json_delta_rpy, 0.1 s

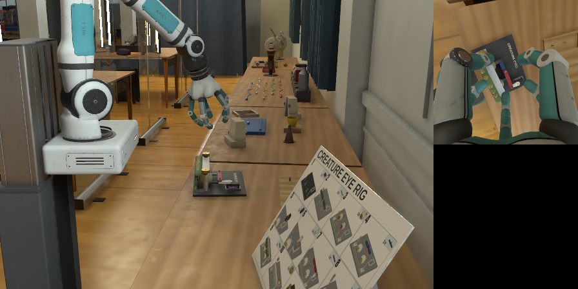R 408 238 213, 28 19 -94, 30 -95 -10, 70, tips 0 -43 146, 41 -13 146, 25 34 146, -26 35 147, -41 -13 147. Base. Camera 401 -1312 551, 1 96 -26, 100 -1 0

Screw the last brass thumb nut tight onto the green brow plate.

{"done": true}
